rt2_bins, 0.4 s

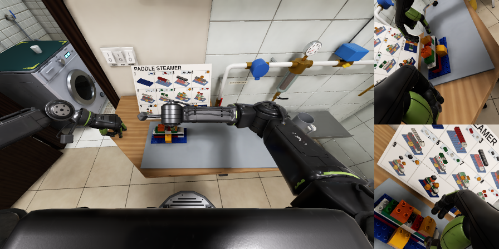R 452 69 119, 1 0 -100, 100 4 1, 42, tips 15 18 124, 24 75 125, 6 75 124, -10 41 60, -22 41 54. L 390 309 114, 1 1 -100, -34 94 0, 0, tips 22 -44 80, 18 -48 125, 6 -44 75, -10 -40 66, -22 -39 59. Base. Head 0 54. Camera 96 3 608, 59 0 -81, 0 -100 0

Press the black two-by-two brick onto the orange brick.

0 129 72 142 128 128 142 146 128 129 128 128 128 128 128 128 128 128 128 129 128 128 130 128 128 128 128 128 128 255 128 128 128 128 128 128 128 128 128 128 128 128 128 128 128 128 128 128 128 128
